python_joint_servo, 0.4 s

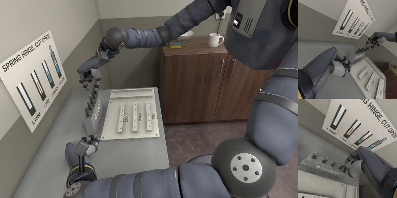R joints 50 17 -56 91 14 -86 60, 628 -71 130, 9 -1 -100, 99 -15 9, 3, tips 15 33 124, 16 59 125, 6 44 74, -10 40 66, -21 39 59. L joints 44 30 -51 46 135 -63 -26, 593 140 69, -37 -86 -34, -92 40 0, 0, tips 13 -39 123, 21 -48 125, 4 -49 125, -12 -51 122, -28 -53 110. Torso joints 789. Base. Camera 436 547 499, -4 -81 -58, -100 7 -3
right.servo_j([0.879, 0.304, -0.973, 1.582, 0.240, -1.502, 1.047])
right.gripper.move(0.003)
right.move_thumb(0.015, 0.033, 0.124)
right.move_index(0.016, 0.059, 0.125)
right.move_middle(0.006, 0.044, 0.074)
right.move_ring(-0.010, 0.040, 0.066)
right.move_little(-0.021, 0.039, 0.059)
left.servo_j([0.764, 0.529, -0.888, 0.804, 2.360, -1.104, -0.449])
left.gripper.move(0.000)
left.move_thumb(0.013, -0.039, 0.123)
left.move_index(0.021, -0.048, 0.125)
left.move_middle(0.004, -0.049, 0.125)
left.move_ring(-0.012, -0.051, 0.122)
left.move_little(-0.028, -0.053, 0.110)
torso.move(0.789)
base.move(0.000, 0.000, 0.000)

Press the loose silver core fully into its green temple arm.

right.servo_j([0.874, 0.310, -0.972, 1.588, 0.239, -1.500, 1.049])
right.gripper.move(0.000)
right.move_thumb(0.015, 0.038, 0.124)
right.move_index(0.016, 0.056, 0.125)
right.move_little(-0.022, 0.039, 0.059)
left.move_thumb(0.014, -0.042, 0.123)
left.move_index(0.021, -0.051, 0.125)
left.move_middle(0.004, -0.049, 0.124)
left.move_little(-0.027, -0.054, 0.110)
